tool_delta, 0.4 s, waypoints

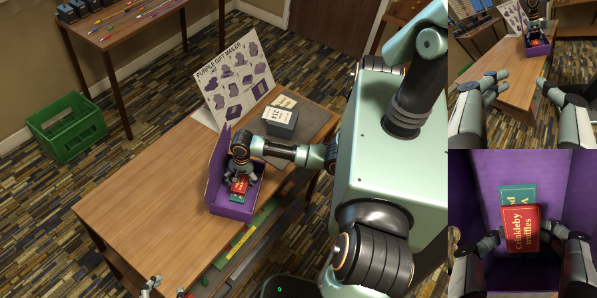R 62 1155 792, 0 100 0, -96 0 28, 53, tips 0 -35 145, 12 35 146, -12 35 146. L -146 973 336, 19 41 89, 92 24 -31, 44, tips 0 31 145, 12 -30 147, -12 -30 147. Base. Camera 2010, 0 77 64, 100 0 0

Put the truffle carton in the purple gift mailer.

R500500496500500500487t500499500i500501500m500501500 L500500500500500500501t500500500i500499500m500499500 B500500500
